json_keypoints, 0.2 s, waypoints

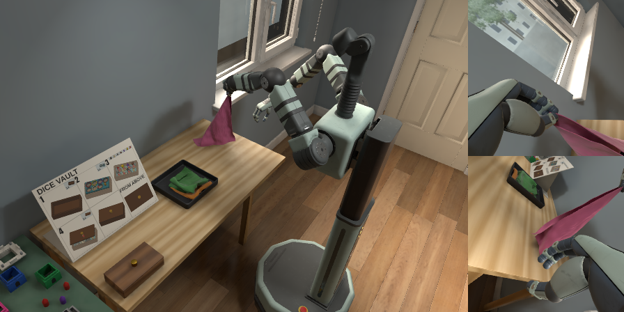R 521 -229 123, 6 14 -99, 51 85 15, 29, tips 12 18 104, 20 60 105, 5 60 105, -8 34 56. L 627 -73 298, 22 -22 -95, -65 69 -32, 0, tips 13 -37 102, 19 -45 104, 6 -44 104, -9 -36 47. Base. Camera -263 1276 1194, 41 -67 -62, -82 -57 8
{"right": {"points": [513.3, -246.1, 241.1, 507.9, -249.8, 118.7, 533.2, -208.1, 126.3], "thumb": [12.4, 18.4, 104.5], "index": [19.7, 60.3, 105.2], "middle": [5.4, 60.4, 105.4], "ring": [-8.3, 33.9, 55.6]}, "left": {"points": [599.7, -45.9, 412.0, 620.0, -65.8, 295.0, 633.1, -79.6, 301.3], "thumb": [13.1, -37.1, 102.5], "index": [19.1, -44.7, 104.5], "middle": [5.5, -44.4, 104.3], "ring": [-8.7, -36.4, 47.2]}, "base": [0.0, 0.0, 0.000]}

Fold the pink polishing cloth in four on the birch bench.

{"right": {"points": [513.0, -246.4, 241.1, 507.5, -250.4, 118.7, 533.1, -208.2, 126.4], "thumb": [12.3, 17.4, 104.9], "index": [19.8, 60.2, 105.2], "middle": [5.3, 60.5, 105.4], "ring": [-8.3, 34.2, 55.3]}, "left": {"points": [587.8, -47.6, 405.4, 606.3, -67.6, 288.1, 619.1, -81.7, 294.2], "thumb": [14.4, -47.4, 98.3], "index": [18.0, -39.5, 102.1], "middle": [5.1, -38.2, 101.1]}}
